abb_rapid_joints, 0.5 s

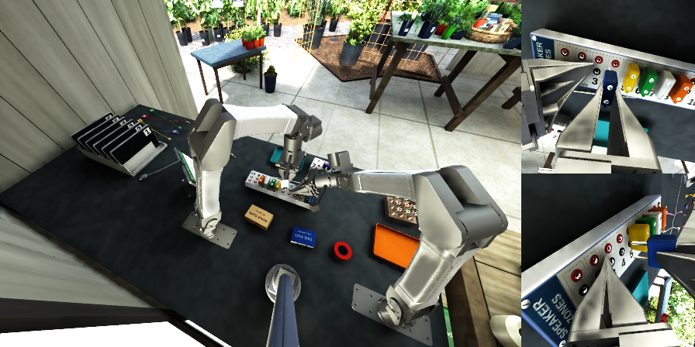R joints 38 22 118 1 50 53, 308 63 43, 0 81 -59, 0 59 81, 0. L joints 34 14 94 68 88 35, 303 98 96, 4 -6 -100, -1 100 -6, 13. Camera -91 30 639, 57 25 -79, 40 -92 0
T_ROB_R: MoveAbsJ [37.7,22.0,117.9,0.5,50.3,52.7], vmax, fine, tool0;
T_ROB_R: g_MoveTo 0.0;
T_ROB_L: MoveAbsJ [34.2,13.9,94.4,68.0,88.1,34.9], vmax, fine, tool0;
T_ROB_L: g_MoveTo 13.1;

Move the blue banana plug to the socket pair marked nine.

T_ROB_L: MoveAbsJ [33.7,12.1,93.0,71.3,87.5,33.6], vmax, fine, tool0;
T_ROB_L: g_MoveTo 3.1;
